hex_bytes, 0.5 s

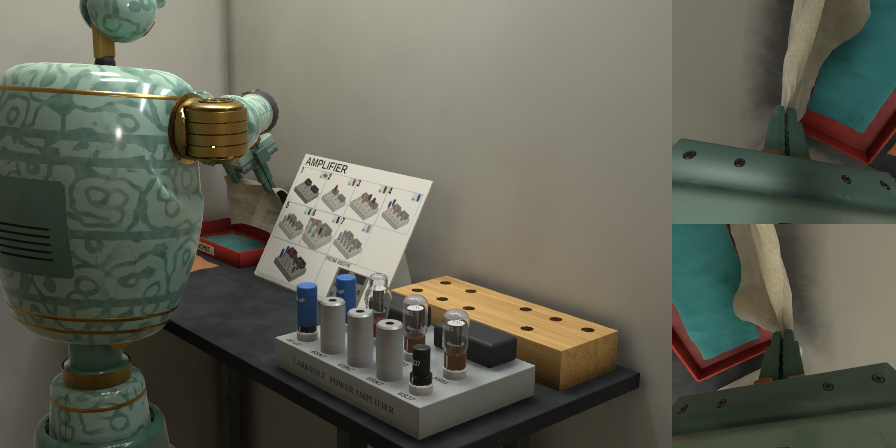R -166 455 2251, 35 89 29, 69 -45 56, 2. L -256 457 2372, 37 89 28, -69 46 -56, 2. Base. Camera 624, 0 24 97, 100 0 0

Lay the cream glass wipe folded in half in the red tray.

80E7F98A77D8813809F7B7EC80A8A4821802808F7F800800800
